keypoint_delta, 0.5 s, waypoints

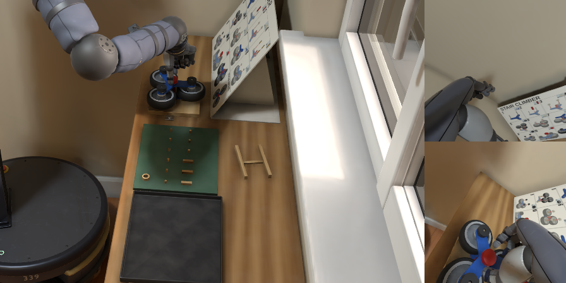R -31 971 1484, 0 100 0, 19 0 98, 23, tips 15 21 124, 15 73 125, 6 43 74, -10 40 66, -21 39 59. L 102 503 1656, 0 100 0, -97 0 -24, 96, tips 15 12 123, 21 -106 124, 4 -106 125, -13 -107 122, -28 -104 102. Camera 1815, 5 63 78, 100 -8 0

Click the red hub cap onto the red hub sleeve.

R499510500499500504498500495t500502500i500497500m500500500r500500500l500500499 L500499500
